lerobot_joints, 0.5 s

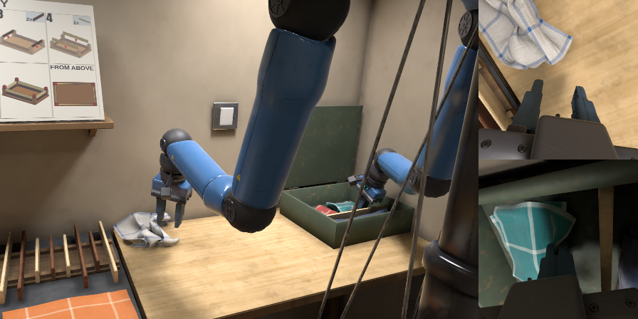R joints 28 14 75 12 -70 59, 557 -422 31, 39 1 -92, -92 -2 -39, 3. L joints 7 11 94 1 -94 -47, 545 269 102, 21 1 -98, -63 -77 -14, 40. Torso joints 755. Base. Camera -424 577 549, 85 -45 -26, -45 -89 5
{"right_j1.pos": 28.1, "right_j2.pos": 14.3, "right_j3.pos": 75.1, "right_j4.pos": 11.6, "right_j5.pos": -69.5, "right_j6.pos": 58.6, "right_grip.pos": 3, "left_j1.pos": 7.1, "left_j2.pos": 11.2, "left_j3.pos": 94.4, "left_j4.pos": 1.1, "left_j5.pos": -93.8, "left_j6.pos": -46.7, "left_grip.pos": 43, "t1.pos": 755.4, "forward.pos": 0.0, "left.pos": 0.0, "turn_left.pos": 0.0}

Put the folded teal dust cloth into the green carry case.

{"right_j1.pos": 28.0, "right_j2.pos": 14.1, "right_j3.pos": 75.3, "right_j4.pos": 11.6, "right_j5.pos": -69.4, "right_j6.pos": 58.6, "right_grip.pos": 19, "left_j1.pos": 7.1, "left_j2.pos": 11.2, "left_j3.pos": 94.4, "left_j4.pos": 1.1, "left_j5.pos": -93.8, "left_j6.pos": -46.7, "left_grip.pos": 43, "t1.pos": 755.3, "forward.pos": 0.0, "left.pos": 0.1, "turn_left.pos": 0.0}
